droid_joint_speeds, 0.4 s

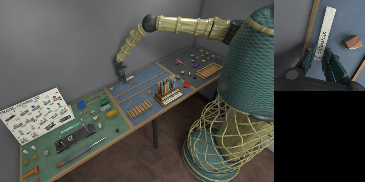R joints 100 23 -4 60 -2 -40 -51, 844 -569 26, -2 -2 -100, -48 88 0, 27. Torso joints 828. Base. Camera 663 551 954, 3 -71 -71, -99 6 -11

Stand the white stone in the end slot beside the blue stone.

[0.00, -0.03, -0.01, 0.01, -0.02, 0.05, 0.00, 0.71, 0.000, 0.000, 0.000, 0.000]
